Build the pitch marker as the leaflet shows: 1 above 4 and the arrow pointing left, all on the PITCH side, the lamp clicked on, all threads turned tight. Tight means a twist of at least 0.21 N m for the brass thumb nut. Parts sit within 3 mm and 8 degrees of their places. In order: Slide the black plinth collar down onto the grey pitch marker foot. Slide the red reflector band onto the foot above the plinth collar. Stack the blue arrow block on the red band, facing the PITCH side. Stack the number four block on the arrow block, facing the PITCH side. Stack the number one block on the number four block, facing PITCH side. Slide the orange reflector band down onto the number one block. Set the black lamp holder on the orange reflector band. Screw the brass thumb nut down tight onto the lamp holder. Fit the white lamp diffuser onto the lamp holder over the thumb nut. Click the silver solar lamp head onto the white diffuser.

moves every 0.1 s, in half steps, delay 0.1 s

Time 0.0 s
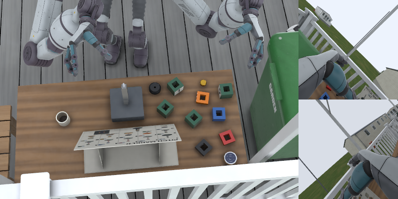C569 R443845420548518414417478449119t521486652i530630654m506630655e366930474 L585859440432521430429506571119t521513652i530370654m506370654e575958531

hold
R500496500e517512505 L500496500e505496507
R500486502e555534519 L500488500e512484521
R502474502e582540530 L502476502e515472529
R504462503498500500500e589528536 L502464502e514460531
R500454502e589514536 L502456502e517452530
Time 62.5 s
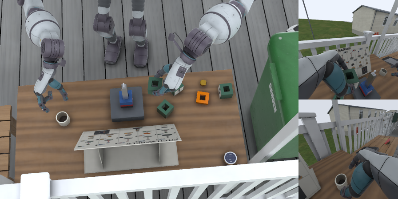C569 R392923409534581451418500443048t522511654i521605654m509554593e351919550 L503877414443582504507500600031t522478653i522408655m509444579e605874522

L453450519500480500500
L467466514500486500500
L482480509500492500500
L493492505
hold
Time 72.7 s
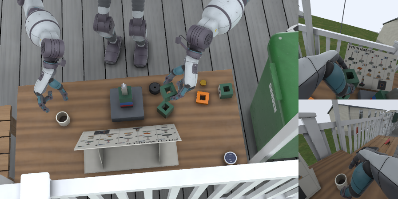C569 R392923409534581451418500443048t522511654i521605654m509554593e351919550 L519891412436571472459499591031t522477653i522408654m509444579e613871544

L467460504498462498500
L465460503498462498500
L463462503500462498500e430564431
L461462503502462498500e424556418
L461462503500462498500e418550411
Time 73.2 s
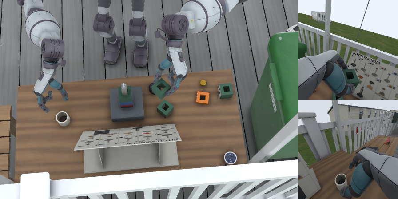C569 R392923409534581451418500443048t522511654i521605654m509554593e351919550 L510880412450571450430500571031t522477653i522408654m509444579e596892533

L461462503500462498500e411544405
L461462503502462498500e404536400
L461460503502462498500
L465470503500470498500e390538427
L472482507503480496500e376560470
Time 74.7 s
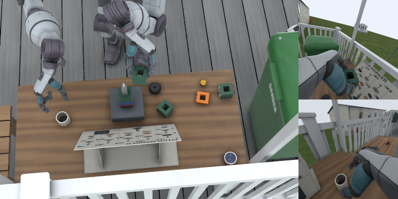C569 R392923409534581451418500443048t522511654i521605654m509554593e351919550 L488865422491570430401500513031t522477653i522408654m509444579e501925513

L419508568502476498500e375498567
L425508563500478498500e395494567
L442506548500484498500e425492552
L459504531502490498500e450492535
L479504514e472494519
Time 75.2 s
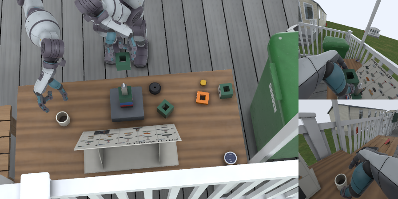C569 R392923409534581451418500443048t522511654i521605654m509554593e351919550 L471866438505570429400501494031t522477653i522408654m509444579e472924530

Le489498506
hold
hold
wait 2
L501502482e505498485
L504504458e513496466
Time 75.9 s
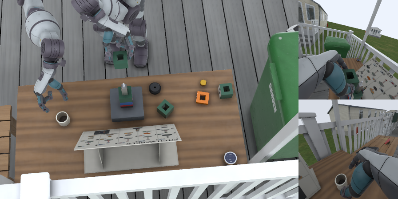C569 R392923409534581451418500443048t522511654i521605654m509554593e351919550 L469867439506571430400501493031t522477653i522408654m509444579e468924532

L508506428e521492443
L509510412e532490433
L509520420e539494445
L507530442e543500466
L503538472498500502500e543508490
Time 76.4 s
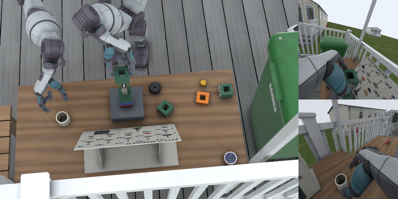C569 R392923409534581451418500443048t522511654i521605654m509554593e351919550 L471870421506571430400501492031t522477653i522408654m509444579e475922518

L501544494e539514510
L500540502500500500500e533514517
L500532502e526510511
L500536500e530510512
L500548500e538514516
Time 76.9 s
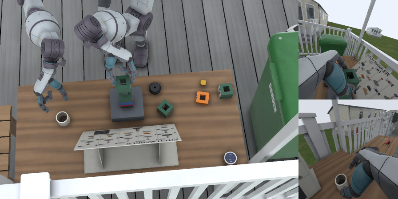C569 R392923409534580451418500443048t522511654i521605654m509554593e351919550 L471879417506571430400501492031t522477653i522408654m509444579e484925519

L500556500e546512515
L500560502e548512515
L500546502e532510514
L500528500
L500512500
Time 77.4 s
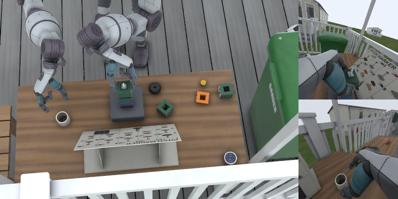C569 R392923409534581451418500443048t522511654i521605654m509554593e351919550 L472894417506571430400501492031t522477653i522408654m509444579e495928523

hold
hold
hold
Lt501485498i502515498
L498502500t499500500i500501500
Lt500501500i500499500
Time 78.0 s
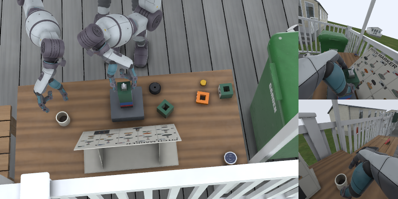C569 R392923409534581451418500443048t522511654i521605654m509554593e351919550 L471895417506571430400500492032t523477653i521407655m509444579e495928524

hold
Lt500501500
L500500502i500500499
L500494508t500505500i500496500m500500501
L499486518t499509500i500492500m500501506
L497474536t499509500i500490500m500502509e477502522
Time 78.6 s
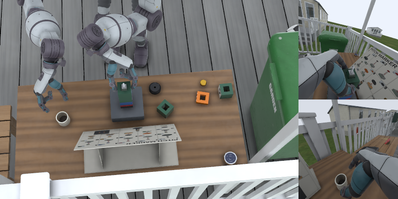C569 R392923409534581451418500443048t522511654i521605654m509554593e351919550 L471895418506571430400501492036t523481653i521404654m509444579e495928524

L501466549i500494500m500502509e464504538
L522472553502502500500i500498500m500500507e486508542
L548490548502504500500m500499505e523514541
L573516531504504499500e560516538
L589536511506506499500t500499500e577514542
